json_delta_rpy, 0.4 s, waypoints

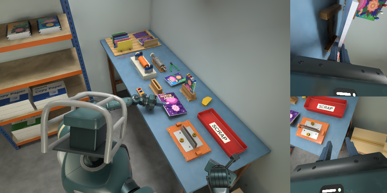R 460 -277 1058, 63 18 -76, 26 -97 -1, 40. L 647 274 877, 78 -55 -28, 23 -16 96, 8. Base. Camera -51 -375 1898, 45 55 -71, 78 -63 0

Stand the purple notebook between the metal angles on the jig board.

{"right": {"position": {"x": 0.1, "y": -0.1, "z": 0.1}}, "left": {"position": {"x": -3.2, "y": -2.3, "z": 59.4}, "rotation": {"roll": 1.1, "pitch": 0.6, "yaw": -0.6}, "grip": 0.00}, "base": {"forward": 0.0, "left": 0.1, "turn_left": 0.0}}
